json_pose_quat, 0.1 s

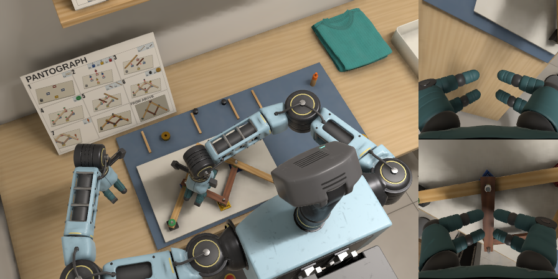R 329 156 881, 0 0 -100, 66 -75 0, 12, tips 19 -13 109, 19 15 109, -19 15 109, -19 -13 109. L 415 411 959, 0 0 -100, -91 -40 0, 24, tips 19 20 109, 19 -20 109, -19 -20 109, -19 20 109. Base. Camera -139 309 2242, 41 -16 -90, -39 -92 -1
{"right": {"position": [0.329, 0.156, 0.881], "rotation": [0.000, -0.937, -0.350, 0.000], "gripper": 0.012, "thumb": [0.019, -0.013, 0.109], "index": [0.019, 0.015, 0.109], "middle": [-0.019, 0.015, 0.109], "ring": [-0.019, -0.013, 0.109]}, "left": {"position": [0.415, 0.411, 0.959], "rotation": [0.002, -0.838, 0.545, -0.002], "gripper": 0.024, "thumb": [0.019, 0.020, 0.109], "index": [0.019, -0.020, 0.109], "middle": [-0.019, -0.020, 0.109], "ring": [-0.019, 0.020, 0.109]}, "base": [0.000, 0.000, 0.000]}

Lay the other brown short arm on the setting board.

{"right": {"position": [0.330, 0.126, 0.899], "rotation": [0.000, -0.954, -0.300, 0.001], "gripper": 0.025, "thumb": [0.019, -0.021, 0.109], "index": [0.019, 0.020, 0.109], "middle": [-0.019, 0.020, 0.109], "ring": [-0.019, -0.021, 0.109]}, "left": {"position": [0.416, 0.413, 0.958], "rotation": [0.002, -0.838, 0.545, -0.001], "ring": [-0.019, 0.019, 0.108]}}
